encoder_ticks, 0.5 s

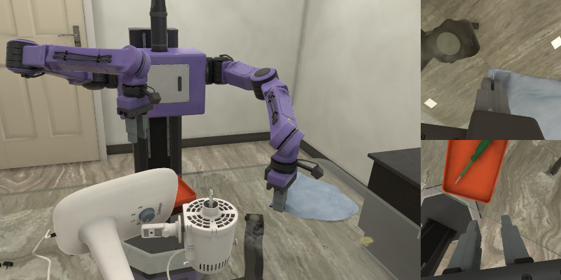R joints 117 42 78 109 75 109 -12, 452 -130 923, 0 0 -100, 66 -75 0, 29. L joints 95 18 63 42 -41 -95 -91, 665 234 764, -3 4 -100, -64 77 5, 2. Torso joints 608. Camera 1363 -193 1300, -88 27 -40, 28 96 3
3374,2529,2935,3285,2904,3287,1909,29,3128,2255,2768,2522,1587,964,1009,2,608

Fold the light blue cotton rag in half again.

3375,2529,2935,3287,2903,3288,1910,29,3177,2377,2777,2691,1552,1060,1003,3,608
